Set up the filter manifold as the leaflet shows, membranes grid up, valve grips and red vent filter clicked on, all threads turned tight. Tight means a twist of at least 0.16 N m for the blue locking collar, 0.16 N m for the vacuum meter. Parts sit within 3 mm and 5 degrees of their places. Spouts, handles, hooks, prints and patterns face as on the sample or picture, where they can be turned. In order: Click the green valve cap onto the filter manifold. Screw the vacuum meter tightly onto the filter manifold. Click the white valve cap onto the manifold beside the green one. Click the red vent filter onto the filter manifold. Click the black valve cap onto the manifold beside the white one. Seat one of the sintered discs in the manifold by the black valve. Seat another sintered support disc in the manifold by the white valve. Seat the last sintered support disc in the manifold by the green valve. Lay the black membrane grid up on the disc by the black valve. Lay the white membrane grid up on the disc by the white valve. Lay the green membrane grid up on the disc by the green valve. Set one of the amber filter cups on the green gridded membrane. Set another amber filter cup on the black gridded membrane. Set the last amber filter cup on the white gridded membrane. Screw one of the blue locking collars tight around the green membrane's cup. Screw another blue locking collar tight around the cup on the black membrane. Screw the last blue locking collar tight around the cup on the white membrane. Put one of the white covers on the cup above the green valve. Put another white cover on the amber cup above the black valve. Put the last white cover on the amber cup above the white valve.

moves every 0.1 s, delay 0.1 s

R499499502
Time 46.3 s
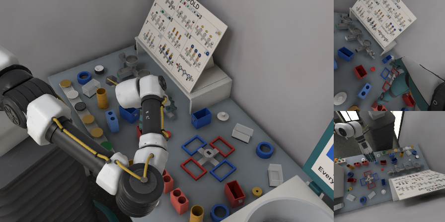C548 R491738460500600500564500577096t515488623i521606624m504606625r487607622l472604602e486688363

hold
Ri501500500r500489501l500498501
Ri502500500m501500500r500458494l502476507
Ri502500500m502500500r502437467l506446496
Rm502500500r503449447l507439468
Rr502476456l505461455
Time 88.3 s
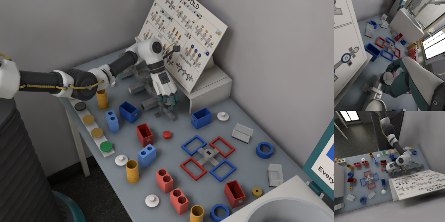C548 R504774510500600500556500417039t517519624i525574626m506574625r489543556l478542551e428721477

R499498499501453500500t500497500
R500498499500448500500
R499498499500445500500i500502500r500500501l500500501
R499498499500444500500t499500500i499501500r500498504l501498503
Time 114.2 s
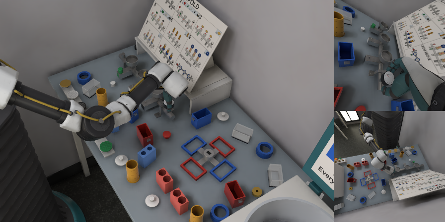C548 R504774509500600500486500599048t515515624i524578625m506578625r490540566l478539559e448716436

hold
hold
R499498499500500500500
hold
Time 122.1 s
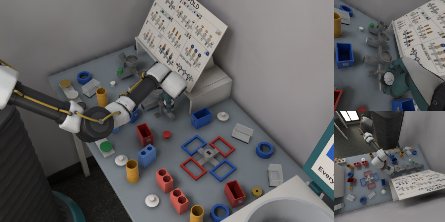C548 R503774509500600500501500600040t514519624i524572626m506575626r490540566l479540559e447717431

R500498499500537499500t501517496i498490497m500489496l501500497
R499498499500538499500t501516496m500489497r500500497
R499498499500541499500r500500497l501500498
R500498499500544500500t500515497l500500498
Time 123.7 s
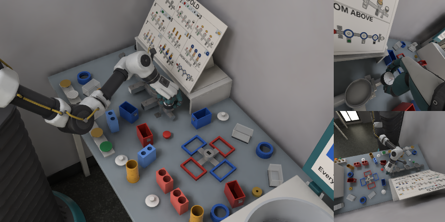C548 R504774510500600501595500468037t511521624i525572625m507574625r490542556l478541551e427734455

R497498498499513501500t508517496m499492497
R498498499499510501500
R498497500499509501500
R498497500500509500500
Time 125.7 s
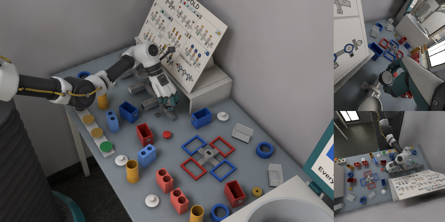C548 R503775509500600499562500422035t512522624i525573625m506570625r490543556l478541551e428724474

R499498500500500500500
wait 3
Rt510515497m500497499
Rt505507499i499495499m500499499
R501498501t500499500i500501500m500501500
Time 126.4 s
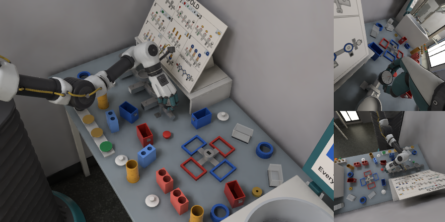C548 R503775509499600499562500422035t513522624i525574626m506570625r490543556l478541551e427724474

Rt500497500i500503500m500503500
Rt501496500i500504500m500504500
Rt502495500i500505500m500507500r500498502l500499502
Rt502496500i499502500m500506500r500498506l500498505
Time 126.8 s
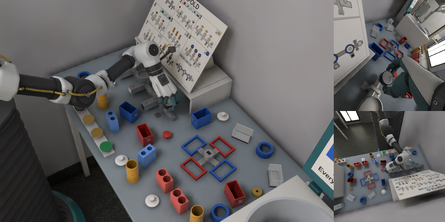C548 R503775509499600499562500422042t513518624i525577626m506574625r490543556l478541551e428724474

Rr500500505l500499504
Rm501501501r500500503
Rr500500502l500500502
R499496499r500500502
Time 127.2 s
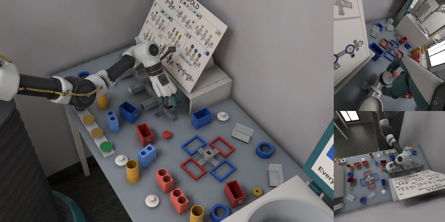C548 R503774509499600499562500422049t515515624i524579626m506579625r490541561l478540555e428724474

R498488500r500500503
R496478501l501500502
R487472509501498500500r500500502
R475471518501495500500
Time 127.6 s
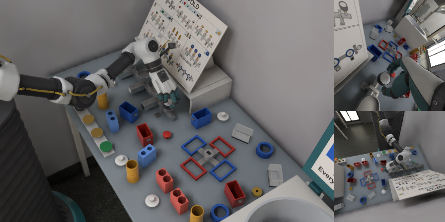C548 R503769510500600500562500422049t515515624i524579626m507579626r490541564l478540558e428724474

R463480527500491500500r500499501l500500501
R457492532500489499500r500499501
R455503534500489500500l500499501
R456507534500489500500
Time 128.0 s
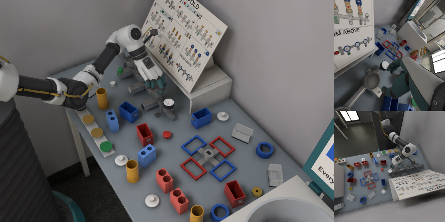C548 R488763522500600500572500430049t515515624i524579626m507579626r490540566l478540559e420728476

R456509534500488500500
R456510534500488500500
R457509533500488500500
R457509534501488500500
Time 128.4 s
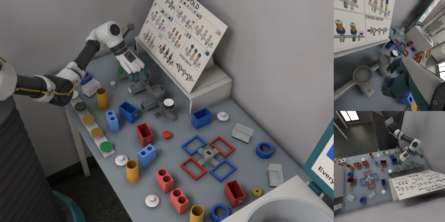C548 R470768536500600500582500443049t515515624i524579626m507579626r490540566l478539560e407731483

R457511533501488500500
R457512533500489500500
R460517530500489500500
R464524527501490500500
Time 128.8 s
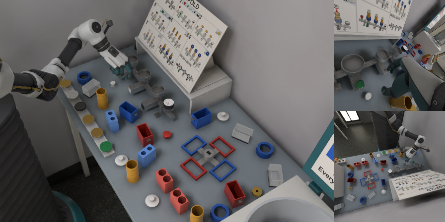C548 R452773550500600500591500458049t515515624i524579626m507579626r490540566l478539560e394730489

R475525518501493500500
R487522509
R496515503
R499509500
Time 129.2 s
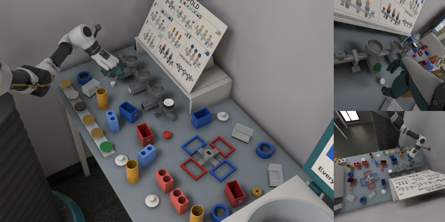C548 R444783557500600500594500466049t515515624i524579626m507579626r490540566l478539560e388729492

R499503499
R499501499
hold
hold
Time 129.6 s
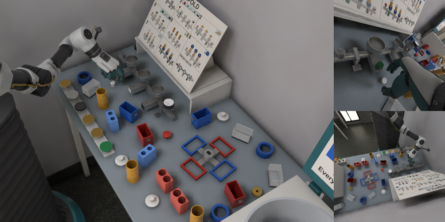C548 R444786557500600501594500466049t515515624i524579626m507579626r490540566l478539560e388728492

hold
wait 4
R498504499t500505501i500495500m500494500
R497509498499500499500
R498512498i500494500m500494500
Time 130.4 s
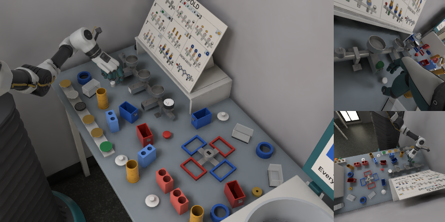C548 R444787557500600500594500466044t515517624i524576626m507576626r490540566l478539560e388728492

R499512499t500505500i500496500
R499511499t501505499i500497499m500497499
R499508500t500503500i500499500m500499500
R499503500t500501500
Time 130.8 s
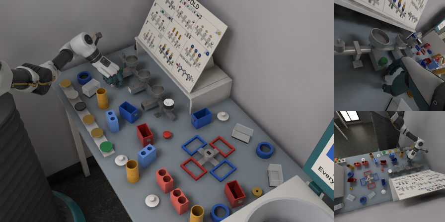C548 R443793557501600499594499466033t515523624i524571625m507571625r490540566l478539560e388728493

hold
hold
R499499499
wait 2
Rt500506500i500494500m500494500
hold
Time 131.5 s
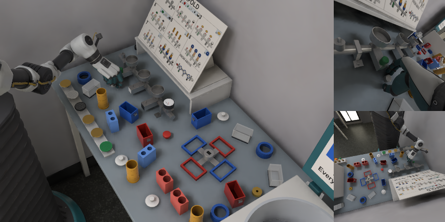C548 R443794557501600500594499466033t515523625i524571626m507571626r490540566l478539560e389727493

Rt500506500i500494500m500494500
Rt500505500i500494500m500494500
Rt500505500i500494500m500494500
Rt500505500i500494500m500494500
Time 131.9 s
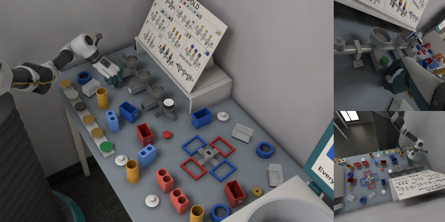C548 R443794557501600500594499466018t515530625i524563626m507563626r490540566l478539560e389727493

Rt500501499i500494499m500499499
Rt500505498i500497499m499497498
Rt501512496i499496498m499494497r500500498l500501499
Rt502519495i498494498m499491497r500500497l501500497
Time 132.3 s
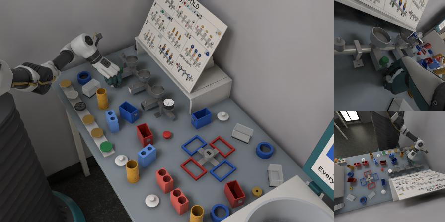C548 R444794557501600500594499466015t515530625i524559626m506561625r490540566l478539560e389727493

Rt502520494i498492497m500491496l501501497
R498495499m500491496r500500497
R499491499i499491497m500490496r500500497l501500498
R501485499l500500498
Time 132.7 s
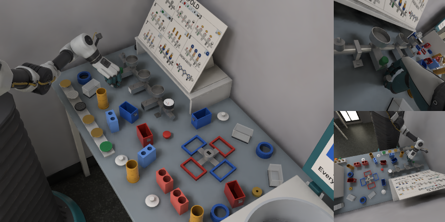C548 R443793557500600499594499466013t515532624i524559625m506561626r490540562l479540556e389727493

R505480497500502500500r500500497l500500498
R514475491500508500500
R523471485500513500500r500501497l500501498
R529469481500515500500
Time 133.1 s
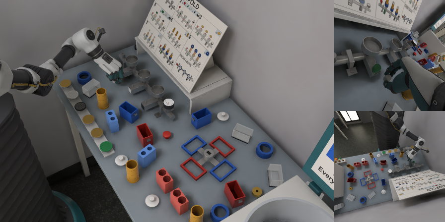C548 R448785554500600500591499459013t515532624i524559625m507561626r490540559l479540554e390728492

R532471480500515500500
R532476480500515500500r499501498l500501498
R529482481500514500500
R521493486500509500500
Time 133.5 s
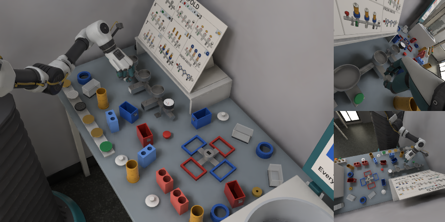C548 R461774546500600500580500440013t515532624i524559625m507561626r490541557l478541552e399726492

R511504492r500502499
R503508496
R500505499
R499502500
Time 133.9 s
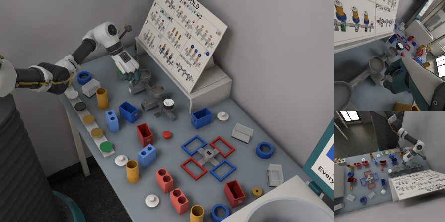C548 R466776543500600500577500436013t515532624i524559625m507561626r490543556l478542551e403725491

hold
hold
R499499499
R498501499
R498503498
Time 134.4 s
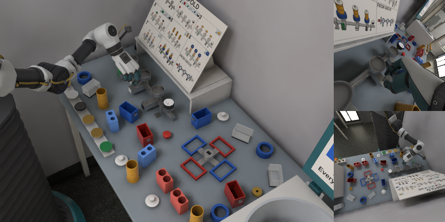C548 R466777544500600500577500436013t515532624i524559625m507561626r490543556l478542551e403725491

R498503499
R499504499
R499504500
R499504499
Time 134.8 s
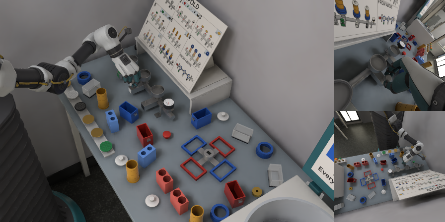C548 R466779543500600500577500436013t515532624i524559625m507561626r490543556l478542551e403725491

R499503499
R499504499
R499504499
R499503499
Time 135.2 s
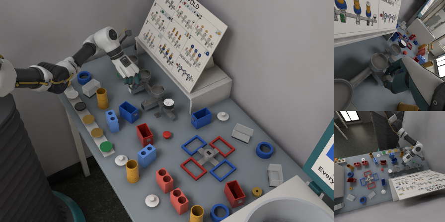C548 R466782543500600500577500436013t515532624i524559625m507561626r490543556l478542551e403725491

R499501499
hold
hold
Rt501509498i499495499m500495498
R498498499t500501500i500499500m500499500
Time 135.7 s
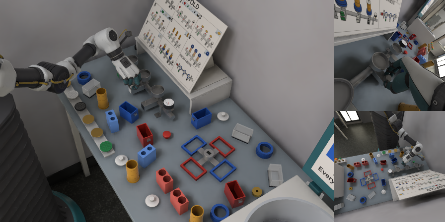C548 R466782543500600500577500436013t515532624i524559625m507560626r490543556l478542551e403724492

R498493499t500498500i500502500m500502500
R498488499t500496500i500505500m500504500
R498485500t500495499i500507499m500507499r500499502l500499501
R498486500i499507499r500497503l501497503
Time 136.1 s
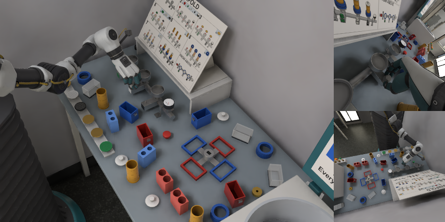C548 R466780543500600500577500436018t515529625i525561626m507563626r490543556l478542551e403725491

R498491500t500499500i499503500m500503500r500498506l501498505
Rr500499504l500499503
R499498499m500499500l500500502
Rr500500502l500500502
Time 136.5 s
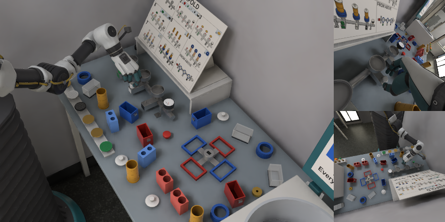C548 R466777543500600500577500436026t515526624i524567625m507568626r490541561l479539555e403725491

Rt500506500i500495500m500494500r500500505l501500504
hold
Ri500495500m500495500
Rt500505500i500495500m500494500
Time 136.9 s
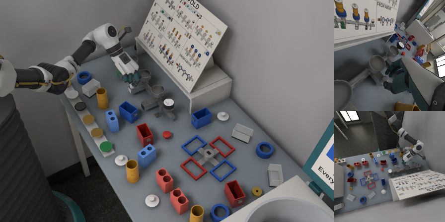C548 R466777543500600500577500436016t516531625i524563625m507562626r490541566l479539559e403725491

Rt499505500i500495500m500494500
Rt499505500i500495500m500494500
Rt500505500i500494500m500494500
Rt500505500i500494500m500494500
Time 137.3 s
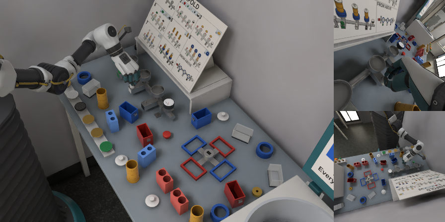C548 R466777543500600500577500436005t515536625i524557626m507556626r490541566l479539559e403725491

Rt500505500i500494500
R499500500t500503499i500498499m499498499
R499503500t501508497i499495498m499496498r500500499l500500499
R499504499t501511496i498494497m499495497r500500497l500500498
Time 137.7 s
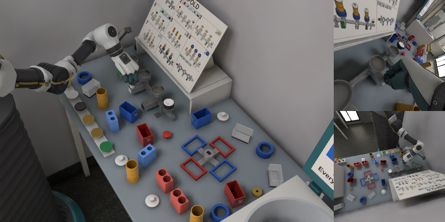C548 R466778543500600500577500436000t515541625i524551626m506551625r490541566l479539559e403725491

R498505499t501514495i498494497m499492497l501500497
R498507499t501509498i500499499m500496499r500500497
R498509498r500500497l500501498
R498512498r500501498
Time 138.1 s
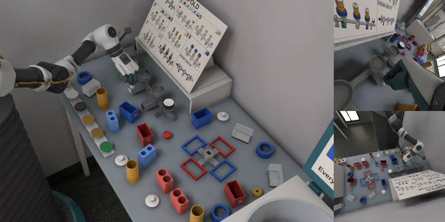C548 R466778544501600500577500436000t514540625i523546624m506547624r490541563l479539557e403724492

R498514498
R498515499
R498518499
R498520499
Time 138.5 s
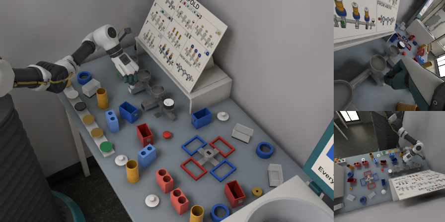C548 R466778544501600501577500436000t514540625i523546624m506547624r490541561l479540555e403724492

R498523499
R501501502500500500500
R501501502
Rt501505499i500502501m500502501r500500501
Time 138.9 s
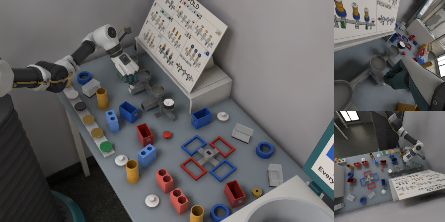C548 R466778544501600501577500436000t514540625i523547624m506548625r490541561l479540555e404724492

Rt502510497i500499500m500497500l500500501
hold
Ri499497499
Rr500500499l501500499
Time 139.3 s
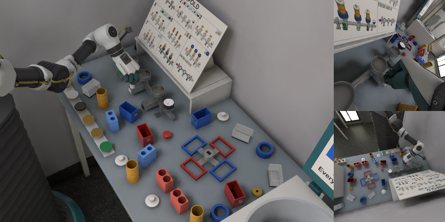C548 R467778544501600501577500436000t515540625i524548625m506547625r490541562l478540556e404724492

R499499499
R498494499
R498492499t500504499i500501500m500503500r500500501l500500501
Rt500503499r500499502l500499502
Rt500504499m500501499r500499503l500499503
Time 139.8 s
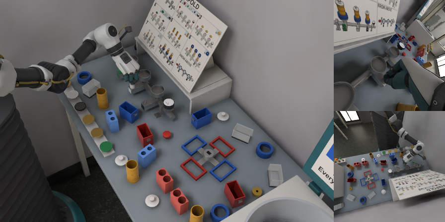C548 R467777544501600501577500436000t515541625i523549625m507548626r490541561l479540555e403724492

Rt501508498i500499500m500498499
Rt501510497i500499499m500497499r499500500l500501500
Rr499501499l500501498
Rr500501498
